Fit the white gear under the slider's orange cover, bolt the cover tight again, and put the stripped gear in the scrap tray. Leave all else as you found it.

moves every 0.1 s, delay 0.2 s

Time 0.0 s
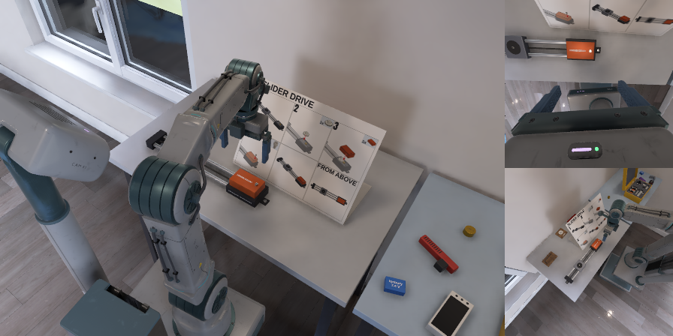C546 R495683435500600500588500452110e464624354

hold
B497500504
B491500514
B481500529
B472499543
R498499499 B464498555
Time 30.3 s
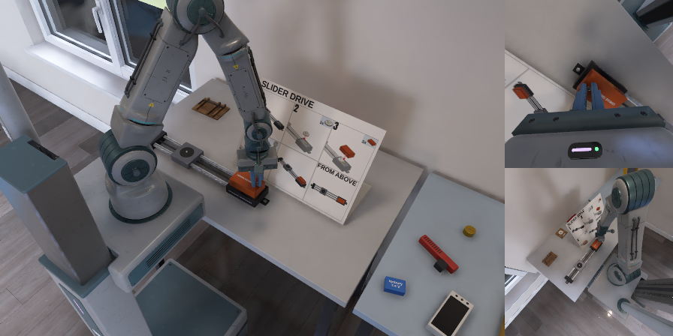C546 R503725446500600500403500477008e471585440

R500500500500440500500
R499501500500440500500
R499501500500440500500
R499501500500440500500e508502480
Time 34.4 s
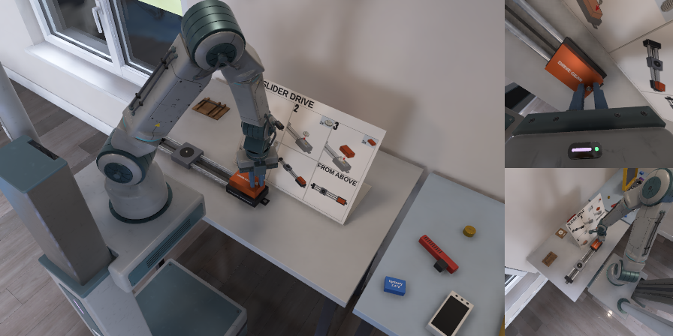C546 R503726446500600500600500510016e482588413

R500500500499560500500
R500499500500560500500
R499500500500560500500
R500500500500560500500e495499513
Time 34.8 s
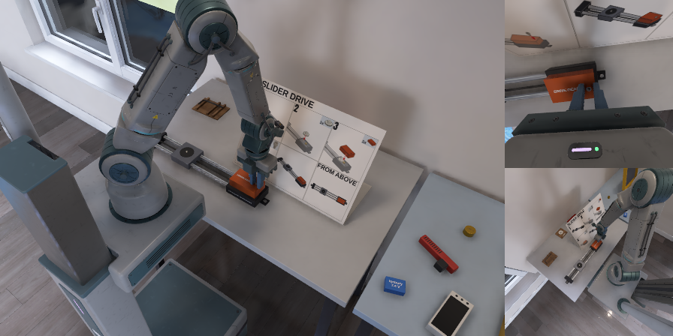C546 R503726446500600500570499428016e478586423

R500500500500560500500
R500500499500560500500
R500500500500560500500
R500500500500560500500
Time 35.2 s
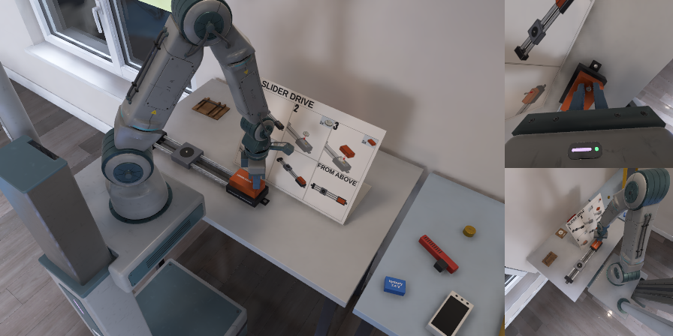C546 R503726446500600500487500401016e475585429

R500500500500560500500
R500500500500559500500
R500500500500559500500
R500500500500560500500
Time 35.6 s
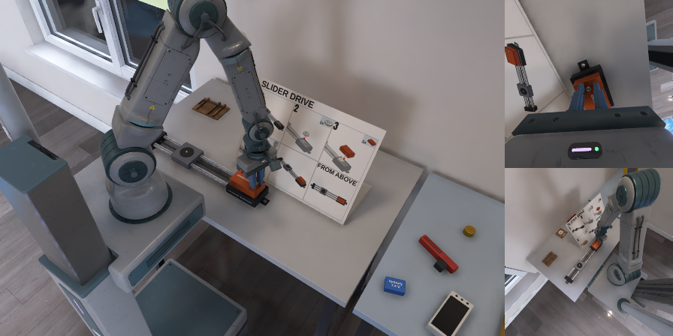C546 R503726446500600500415500448016e473585437

R500500500500560500500
R500500500500560499500e494501515
R500500500500560499500
R500500499500554500484
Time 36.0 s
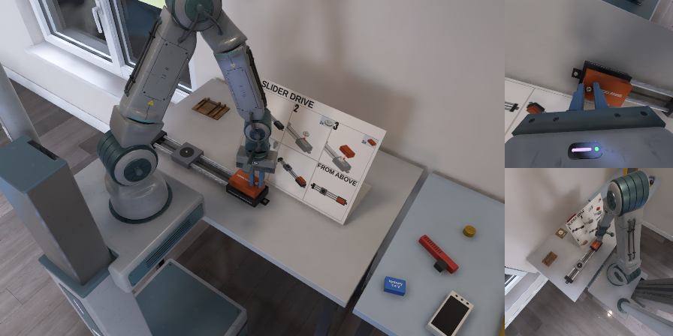C546 R503726446500600500406500534016e470586444

R500500500500532500500
R501500500500511500500
hold
R501500500500494500500
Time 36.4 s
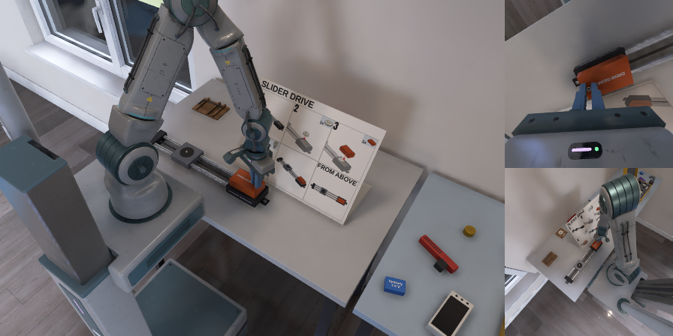C546 R503726446500600500444500583009e468587450

R501500500500472500500
R501500500500450500500
R501500500500441500500
R500500500500440500500
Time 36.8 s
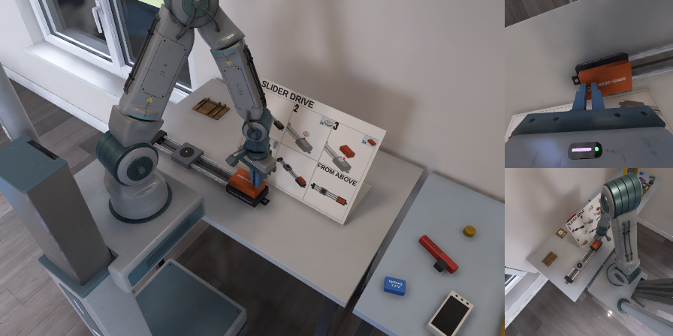C546 R503726446500600500431500572009e468586448

R500500500500440500500
R500500500500439500500e507498479
R500500500500440500500
R500500500500440500500
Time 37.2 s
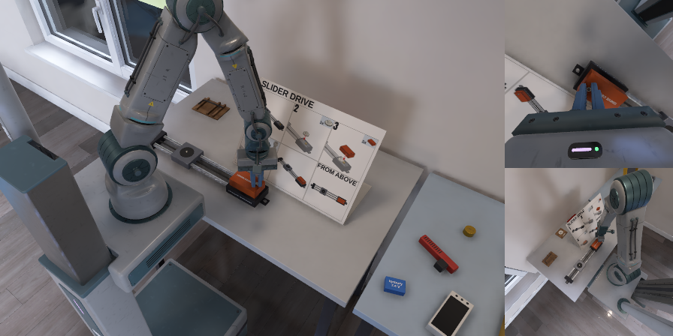C546 R503725446500600500402500481009e471585442

R499500500500440500500
R499500500500440500500
R499500500500440501500
R499500500500440501500
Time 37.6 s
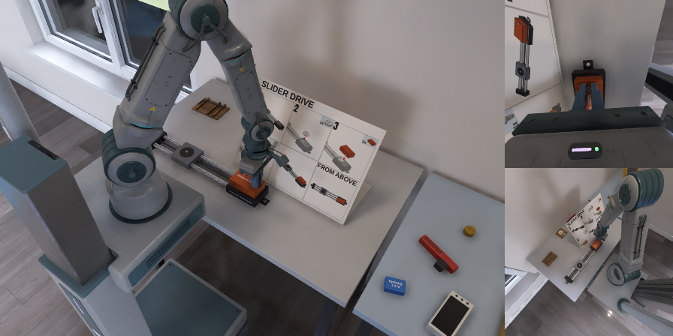C546 R503725446501600500454500411009e474585434

R499500500500440500500
R499500500500440500500
R499499500500441500500
R499499499500441500500
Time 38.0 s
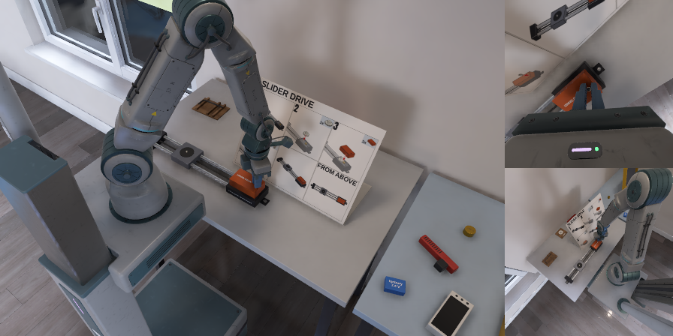C546 R503725446501600500541500409009e476585427

R499499499500440500500e508504477
R499499499500440500500
R499499499500440500500
R499499499499440500500
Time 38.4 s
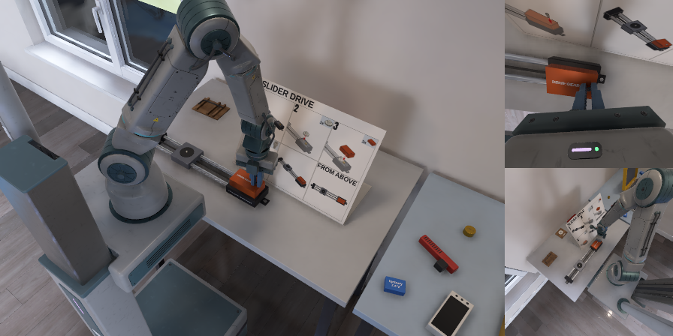C546 R503725446500600500593500464009e479587419

R500499499499440500500
R500499499500440500500
R500499500501440500500e508510475
R500499500500440500500
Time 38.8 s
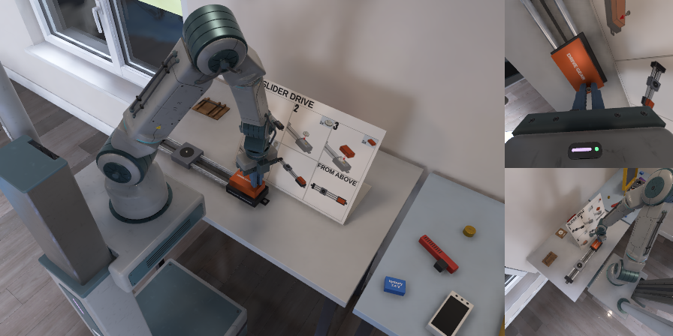C546 R503725446500600500586500550009e483589410

R500499500500440499500
R500499500501446499500e507511477
R500499500501468500500
R500499500501489500500
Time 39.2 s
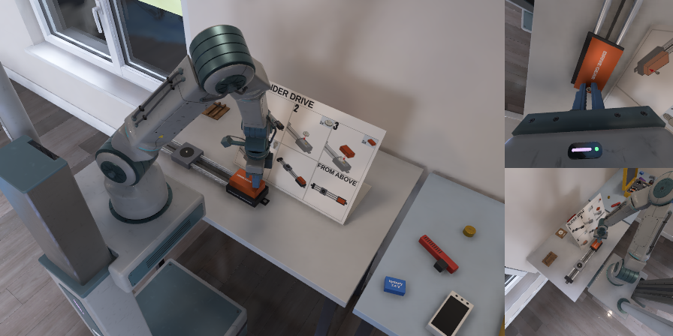C546 R503725446500600499505500600009e486593401

hold
R500499500500500500500
hold
hold
R500499500500501500510
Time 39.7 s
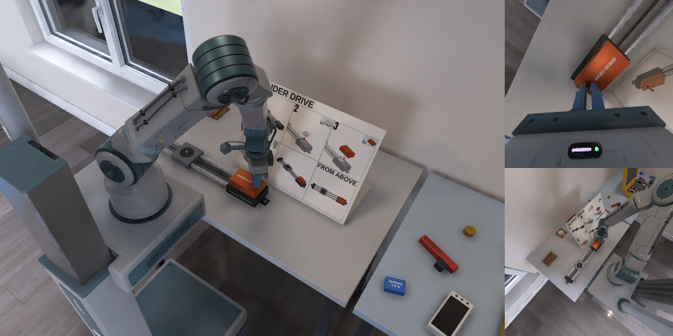C546 R503725446500600500486500599009e488595397

R500499500500500500507
R500499500500500500500
R500500500
R500500500500506500500
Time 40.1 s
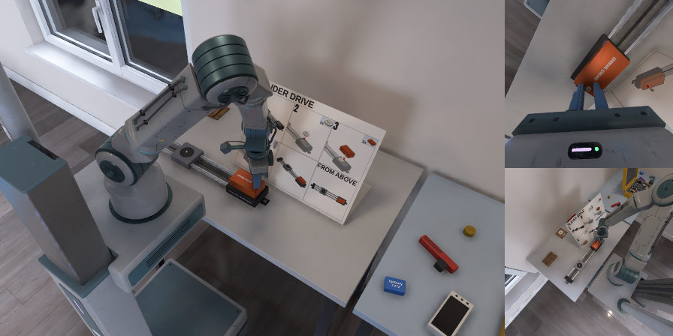C546 R503725446500600500486500599016e488595397

R500500500500526500500
R500500500500546500500
R500500501500556500500
R499500500500558501500
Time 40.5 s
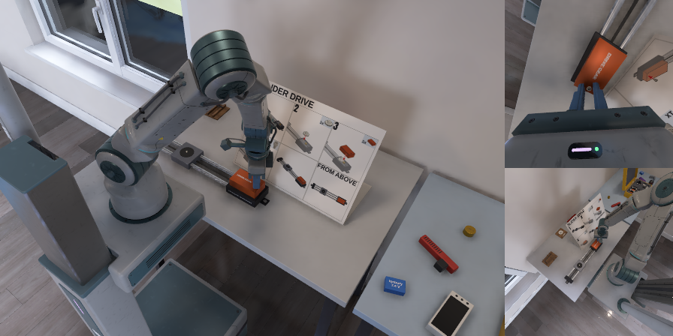C546 R503725446500600500512500599016e487594399

R500500500500558501500e493492519
R500500500499557500500
R500500500499557500500
R500499500500558500500
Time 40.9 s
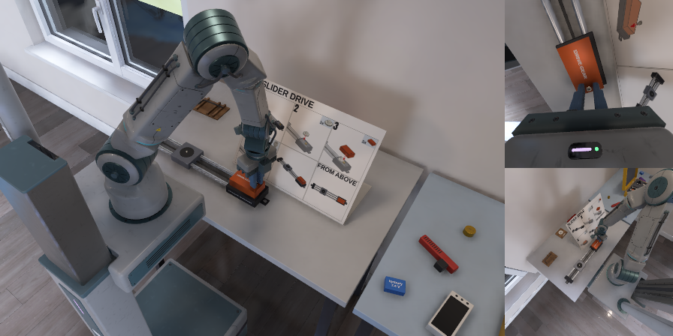C546 R503725446500600500583500556016e483590408

R500500500500558500500
R500500500500557500500
R500500500500557500500e495497515
R500500500500557500500
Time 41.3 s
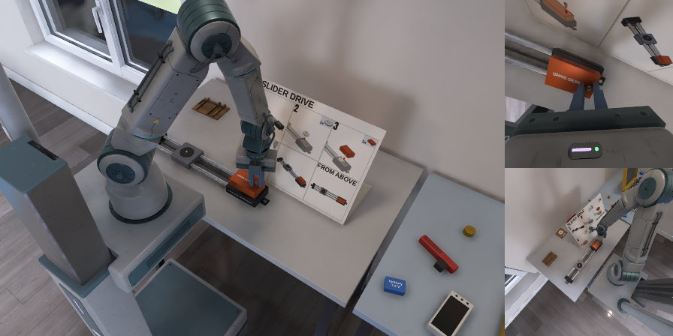C546 R503725446500600500597500474016e480587418

R500500499500557501500
R500500500500558501500
R500500500500558500500
R500500500500557500500
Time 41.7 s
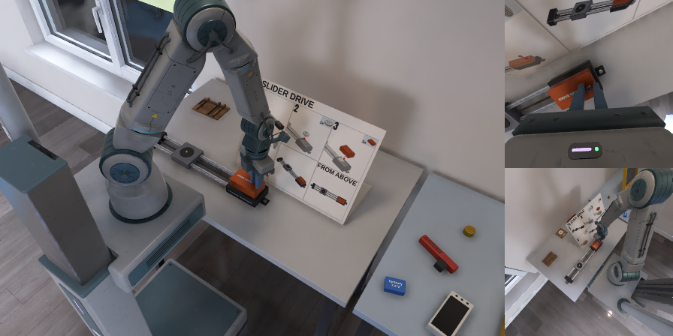C546 R503725446500600500544500410016e477586424

R500500500500557500500
R500500500500557500500
R500499500500557500500
R500499500500557500500
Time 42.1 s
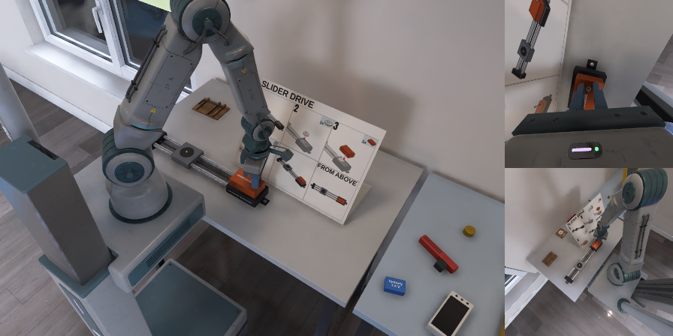C546 R503725446500600500460500408016e475585431

R500500500500557500500
R500501500500552500484e496501512
R500500500500531500500
R500500499500510500500
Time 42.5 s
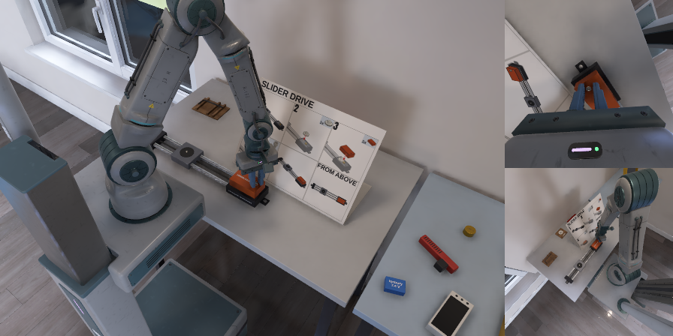C546 R503725446500600500405500469016e472585438

hold
R500499499500494500500
R500499500500474500500
R500499500500453500500
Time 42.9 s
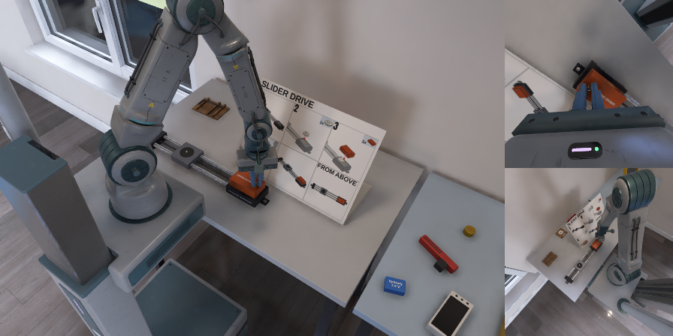C546 R503725446500600500401500486009e471585440

R500499500500443500500
R500499500500442500500
R500499500500443500500
R500499500500443500500
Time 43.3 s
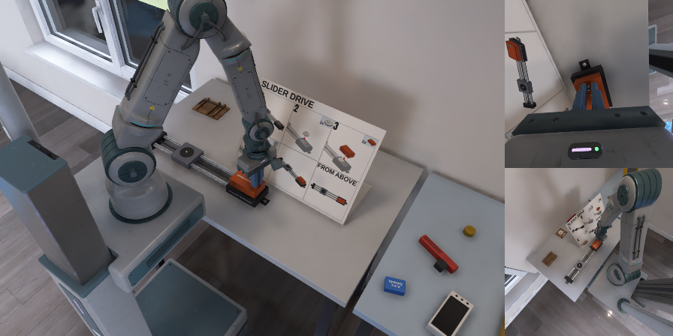C546 R503725446500600500432500427009e473585436

R500499500500443500500
R500499500500443500500e506501482
R500498500500443500500
R500498500500443500500
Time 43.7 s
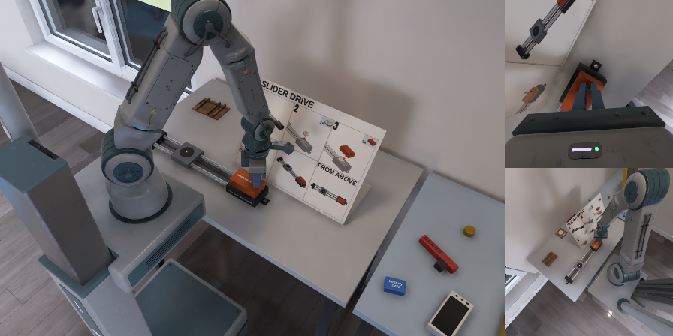C546 R503725446500600500511500401009e475585430

R500498500500442500500
R500498500500442500500
R500498500501443500500
R500498500501443500500e506504476
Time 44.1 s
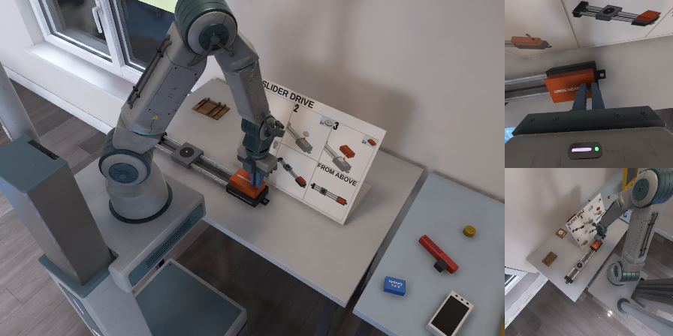C546 R503725446500600500583500444009e478586422

R500498500500443499500
R500497500500443499500
R500497500500443500500
R500497500501443500500e508508474
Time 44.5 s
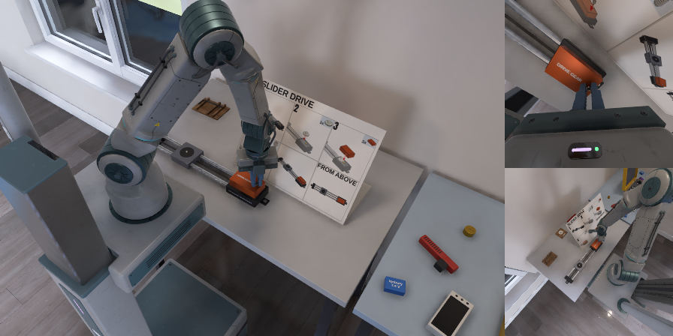C546 R503725446500600500599500515009e481588414

R500497500501442500500
R499498500500442500500
R499500500500443500500
R499500500500448500500e507512478
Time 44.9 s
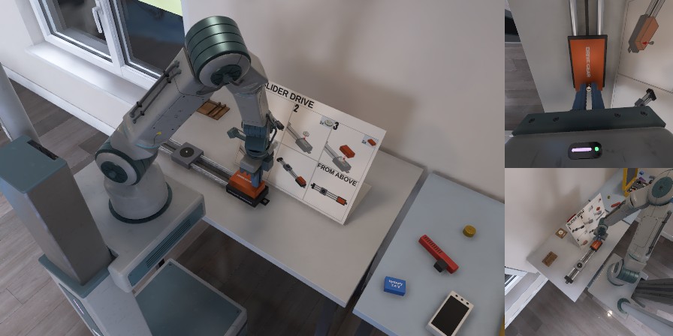C546 R503724446500600500554500584009e484591404

R500500500501469500500
R500500500501489500500
hold
hold
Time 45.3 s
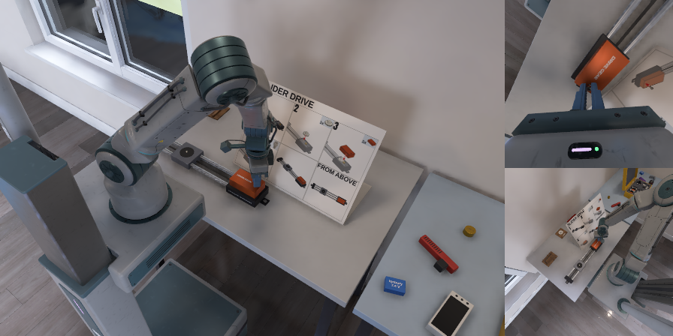C546 R503724446500600500487500599009e487595396

hold
hold
R500501500
hold
hold
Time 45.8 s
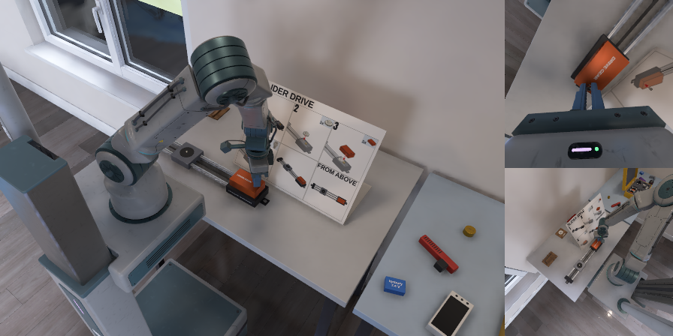C546 R503724446500600500485500599009e487595396

hold
R499501501
R500502500500500500510
R500502500500500500508
hold
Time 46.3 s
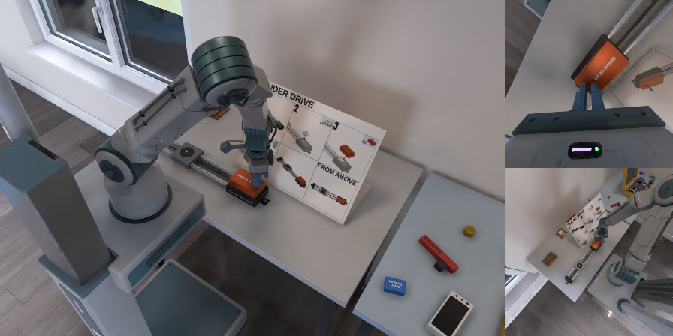C546 R503725446500600500486500599009e488595396

hold
R500498500500501500517
R499492501500504500500
R497487502500508500529
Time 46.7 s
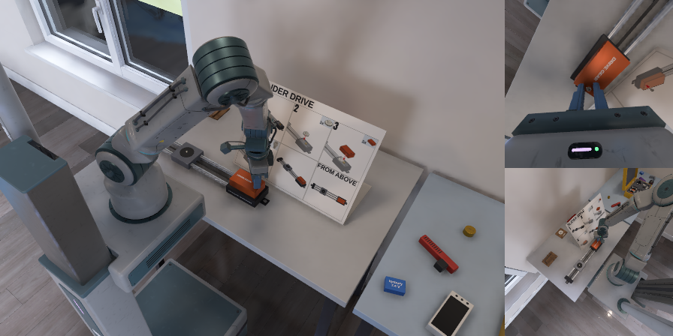C546 R503725446500600500486500599017e488596396

R494490504500517500500
R491497506499526500540
R490501508499531500531
R490501509500532500514
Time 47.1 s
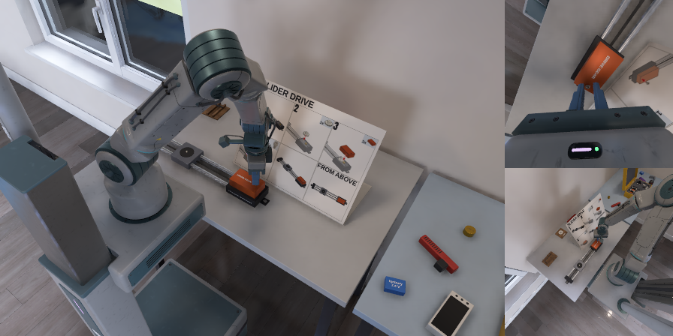C546 R502721447500600500500500600028e484592397

R490502507500531500500
R491505506500528501500
R494513505500518501500
R497521502500507500500e515511515
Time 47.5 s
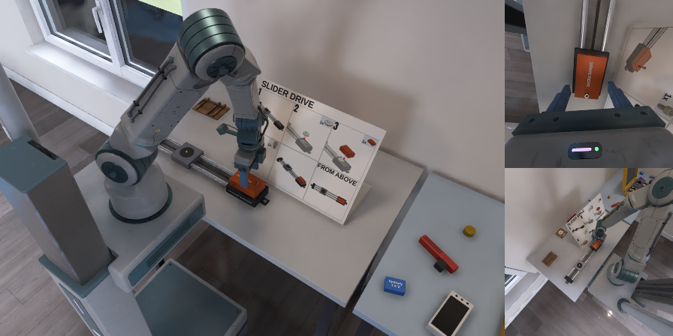C546 R497722450500600500544500590071e481588407

R499519500e514511512
R500511500500500500460
R500504500500500500460
R500501500500500500460
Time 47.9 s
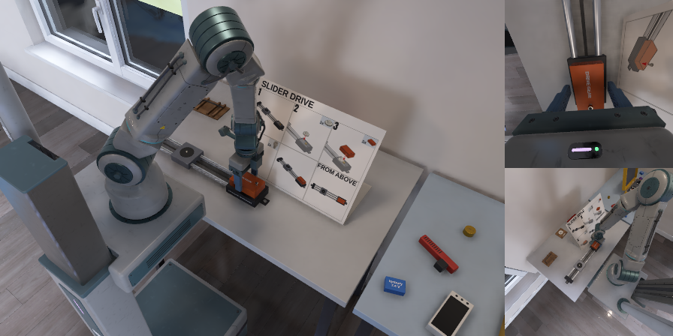C546 R496729451500600500558500581071e486592414

R500500500500500500490
R500500500500500500490
R500497500500500500490
R500495500
R500495500
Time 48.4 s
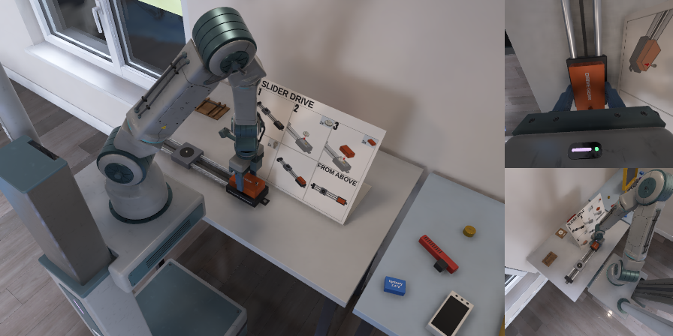C546 R496730451500600500559500581056e487592415

hold
R501498500
hold
R500498500
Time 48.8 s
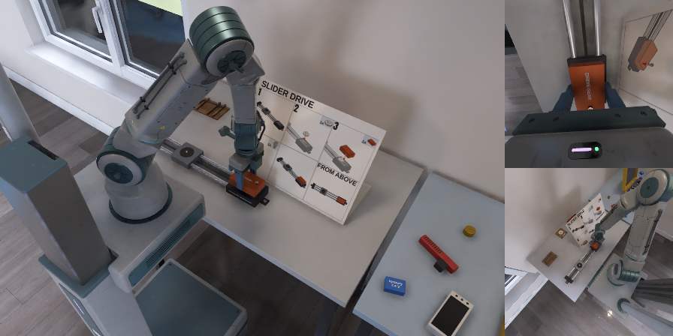C546 R496728451500600500559500581056e486591414

hold
hold
hold
R500489500
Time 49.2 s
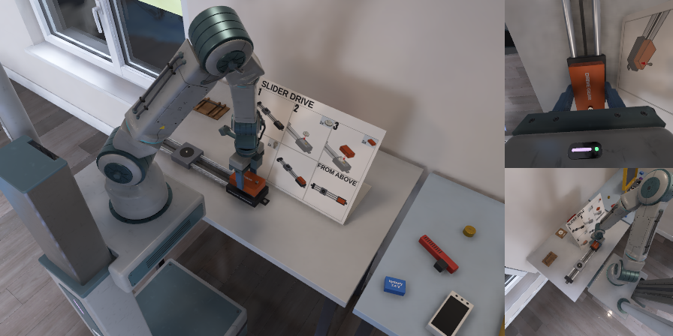C546 R496728451500600500559500581056e485591413

R500479499
R502473497
R507474494
R519484484
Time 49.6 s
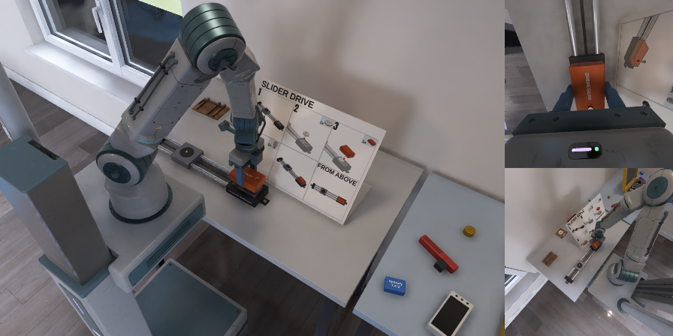C546 R496723451500600500559500581056e482588410

R530496474
R539504466
R541507463
R535512467e514517474
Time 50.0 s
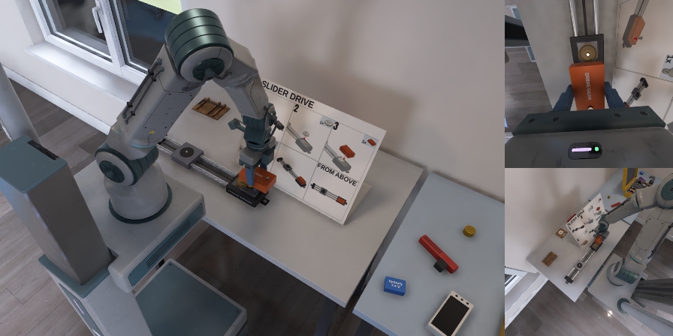C546 R505717443499600500559500581056e477587401

R528517475e517518481
R519521483e518517490
R512524490e517516497
R506525495e517515503
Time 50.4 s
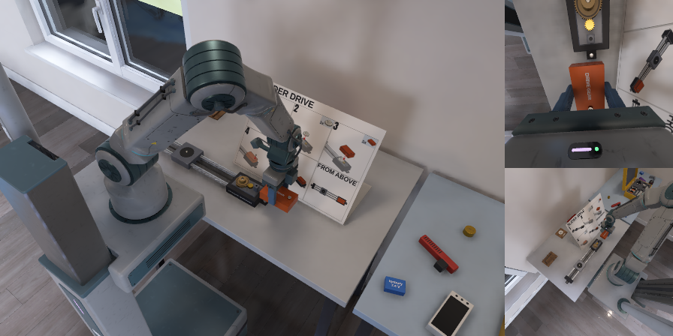C546 R520723430499600500559500581056e484594390

R502526498e517514505
R500523499e516512506
R500519500500500499517e512510506
R500510500
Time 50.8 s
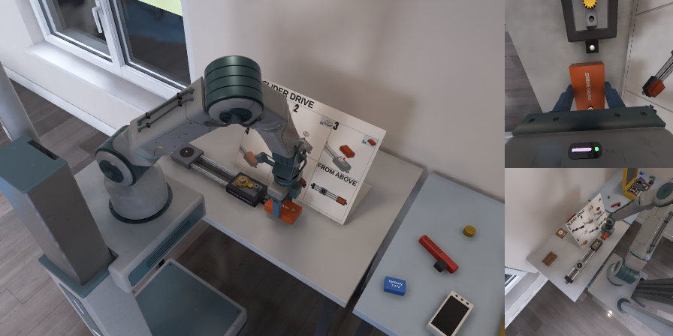C546 R522734428499600500559500581056e491601390

hold
hold
hold
hold
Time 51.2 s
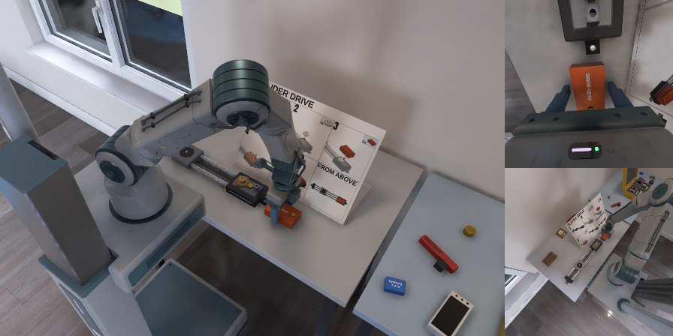C546 R522738428500600500559500581073e495604392

R500490501
R500478501500500500497
R497466502
R492460507500500500491
R478468519
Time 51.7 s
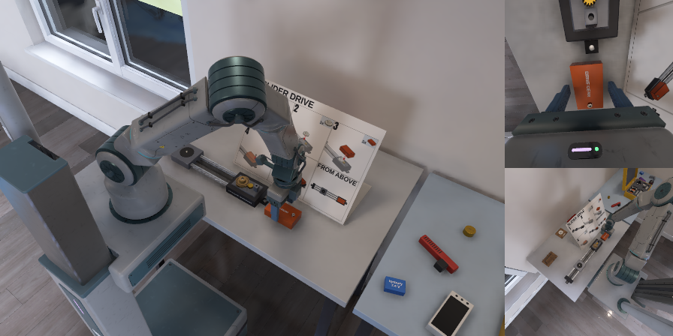C546 R522733428501600500559500581069e492601391

R464481531500500501490
R457491538
R457495539500500501492e492487529
R460497535e494490527
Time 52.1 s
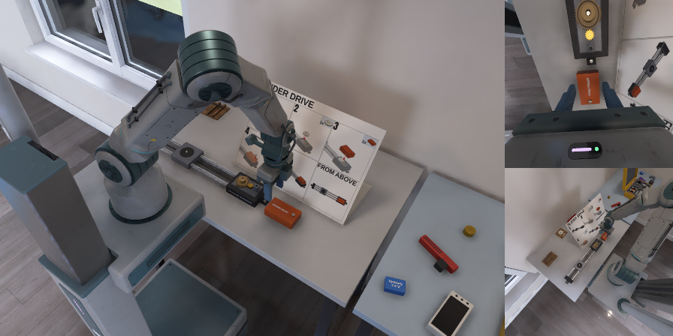C546 R515721434501600500559500581050e481591395

R465499530e494492525
R476503521e498496520
R486506512e503501514
R494505505e504501506
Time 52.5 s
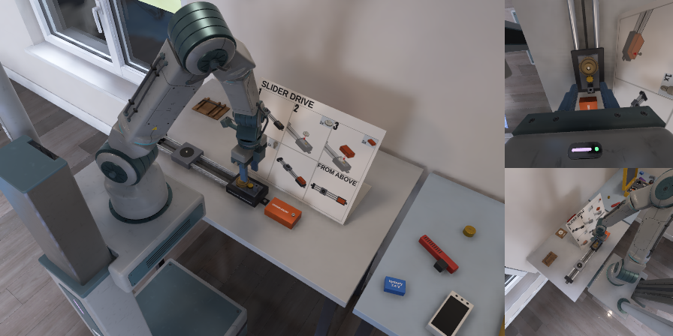C546 R496719450500600500559500581042e477586408

R498502501501500500497
hold
R500500500500500500500
hold
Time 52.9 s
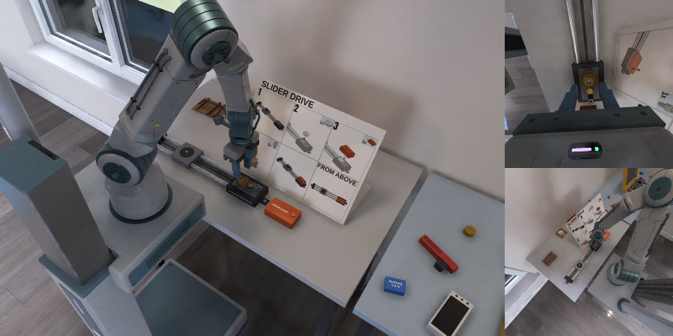C546 R492720454500600500559500581039e478586411

hold
hold
R501508500500500500495
R501517500500500500494
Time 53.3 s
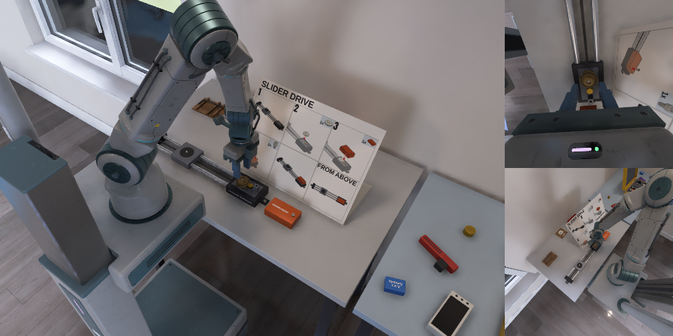C546 R492720454500600500559500581039e478586411

R501521500
R500519499
R499513499
R500508500
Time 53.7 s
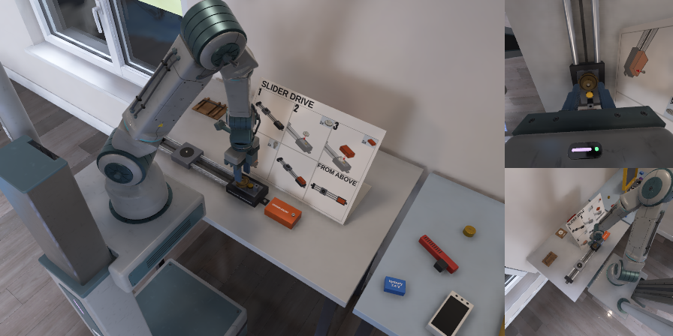C546 R493726454500600500559500581033e483589415

hold
hold
hold
R500500500500500500467
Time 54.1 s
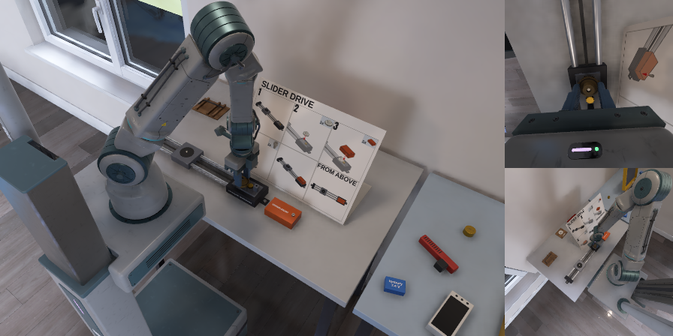C546 R492730454500600500559500581033e486591419

hold
hold
hold
hold
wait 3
